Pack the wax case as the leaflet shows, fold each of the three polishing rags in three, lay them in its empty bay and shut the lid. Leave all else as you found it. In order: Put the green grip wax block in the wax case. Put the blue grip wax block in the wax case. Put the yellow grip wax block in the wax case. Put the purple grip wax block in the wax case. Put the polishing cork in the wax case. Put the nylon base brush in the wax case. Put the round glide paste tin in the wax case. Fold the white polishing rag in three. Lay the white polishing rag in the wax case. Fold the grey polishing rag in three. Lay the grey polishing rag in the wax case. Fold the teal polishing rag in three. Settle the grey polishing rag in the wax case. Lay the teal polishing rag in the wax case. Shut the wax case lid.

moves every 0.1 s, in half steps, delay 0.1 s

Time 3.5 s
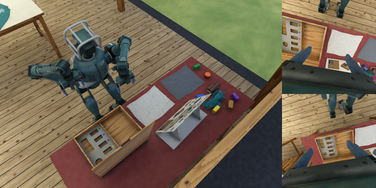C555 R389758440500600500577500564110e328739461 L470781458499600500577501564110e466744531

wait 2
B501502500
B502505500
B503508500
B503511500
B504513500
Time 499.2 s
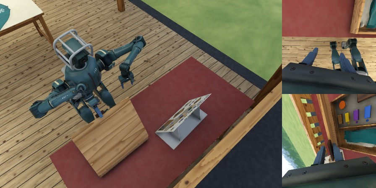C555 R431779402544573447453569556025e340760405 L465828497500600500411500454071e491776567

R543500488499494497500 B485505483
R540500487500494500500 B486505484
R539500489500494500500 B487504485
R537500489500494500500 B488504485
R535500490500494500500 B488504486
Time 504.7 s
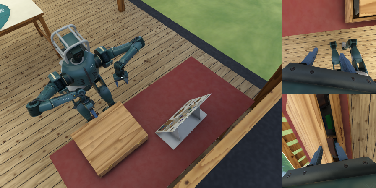C555 R406835432536583458447555564045e324775415 L455828501500600500406500466071e490777567

R499508502
R500504500
R500502500
hold
hold
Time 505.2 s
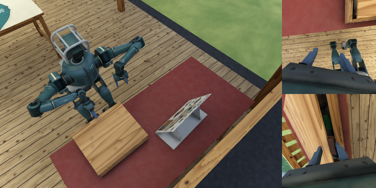C555 R406836432536583458447555564045e324776415 L455828501500600500406500466071e490777567

R500502500
R500506500
R500510500501500503500
R500514500501500503503
R499518502
R497522501
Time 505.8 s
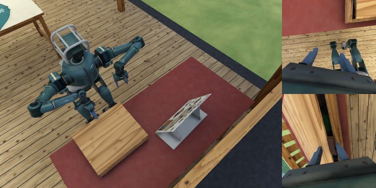C555 R406838432535584458446554564047e325777414 L455828501500600500406500466071e490777567

R497522501
R500520500
R500520500502500501500
R500518500502500501503
R500516500
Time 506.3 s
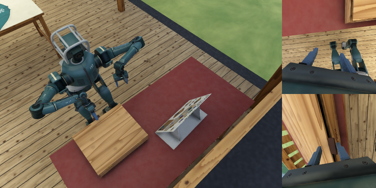C555 R405844433535584459446554565048e327780413 L455828501500600500406500466071e490777567

R500516500
R500514500
R500512500
R500510500
R500508500
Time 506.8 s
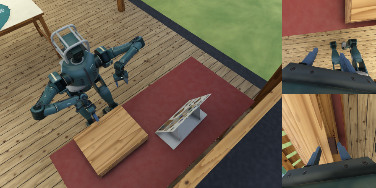C555 R405848433534584459446554565052e328782413 L455828501500600500406500466071e490777567

R500510500
R500508500
R500506500
R500506500501500503503
R500506500
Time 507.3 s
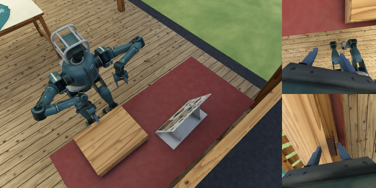C555 R405850433534584459446554565051e328783412 L455828501500600500406500466071e490777567

R500506500
R500504500e502496501
R500504500e502496501
R500506500e504498501
R500508500
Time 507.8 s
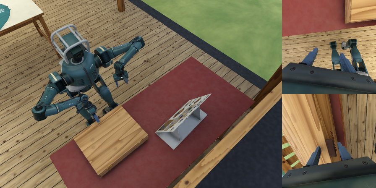C555 R405852432534585459445553565054e329783412 L455828501500600500406500466071e490777567

R500506500
R500504500
hold
hold
hold
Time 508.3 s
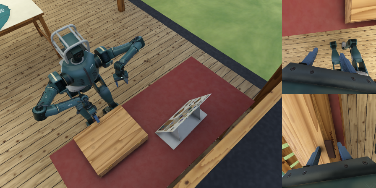C555 R405853432534585459445553565054e329783412 L455828501500600500406500466071e490777567

R500502500
R500504500
R500508500
R500510500
R500514500
R500500500502500501500
hold
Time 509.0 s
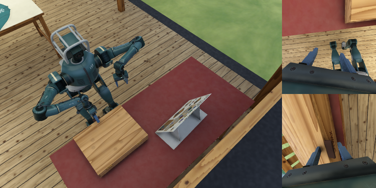C555 R405853432534584458446554565055e330784412 L455828501500600500406500466071e490777567

hold
hold
hold
hold
R496490505500500500503
R490476512500500500506
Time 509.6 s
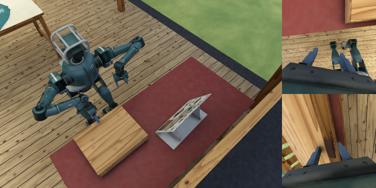C555 R405853432534585459446553565054e329784412 L455828501500600500406500466071e490777567

R486458519
R483448522500500500508
R483442520
R484440518500500500508
R486438519
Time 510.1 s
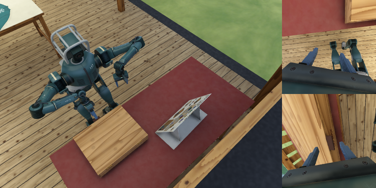C555 R402842437534585459446553565068e326778414 L455828501500600500406500466071e490777567

R486438517500500500506e480464517
R489446515
R490454512502500501503
R493468508
R496478505
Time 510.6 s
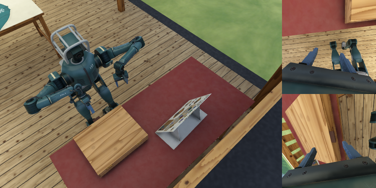C555 R398828441534585459446553565085e321771417 L455828501500600500406500466071e490777567

R497488503
hold
hold
hold
hold
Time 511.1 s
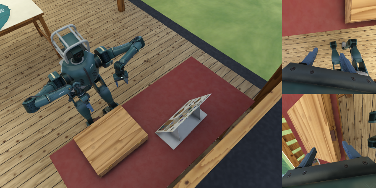C555 R398825442534585460446553565085e320770418 L455828501500600500406500466071e490777567

hold
hold
hold
hold
hold
